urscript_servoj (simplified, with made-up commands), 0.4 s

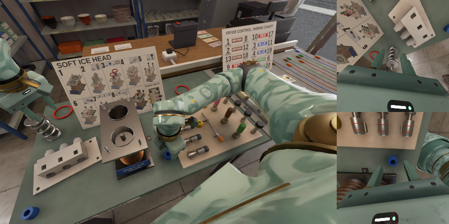R joints 79 45 -91 137 -147 109 144, 320 -152 60, 0 0 -100, -100 -6 0, 57. L joints 113 24 -105 80 -116 98 -122, 595 148 197, 16 9 -98, -55 83 -1, 43. Torso joints 291. Base. Camera 150 -42 516, 54 -35 -76, -54 -84 0
right: servoj([1.3771, 0.7848, -1.5955, 2.3952, -2.5605, 1.9052, 2.5080])
right: rq_move(123)
left: servoj([1.9809, 0.4167, -1.8410, 1.3894, -2.0189, 1.7156, -2.1305])
left: rq_move(154)
set_torso([0.291])
set_base([0.000, 0.000, 0.0000])

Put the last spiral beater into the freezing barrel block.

left: servoj([1.9379, 0.3887, -1.8805, 1.0640, -2.0117, 1.6389, -2.3734])
set_base([0.000, 0.000, 0.0001])
